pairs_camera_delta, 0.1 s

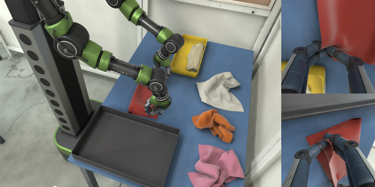R 46 83 1066, -35 44 83, -85 -52 -9, 0, tips 0 -6 146, 12 0 146, -12 5 147. L 121 -90 1216, 14 69 71, -90 -21 38, 0, tips 0 3 142, 12 -5 145, -12 -6 146. Base. Camera 892, 0 -66 -75

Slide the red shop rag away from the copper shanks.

R: position x=+8 y=+5 z=+3 rotation rx=-0.2 ry=+0.7 rz=-0.6 thumb thumb_x=+0 thumb_y=+23 thumb_z=-14 index index_x=+0 index_y=-17 index_z=-10 middle middle_x=+0 middle_y=-19 middle_z=-10 | L: position x=-5 y=+3 z=+6 thumb thumb_x=+0 thumb_y=-13 thumb_z=-7 index index_x=+0 index_y=+13 index_z=-6 middle middle_x=+0 middle_y=+14 middle_z=-7 | base forward=+0 left=+0 turn_left=+0.0
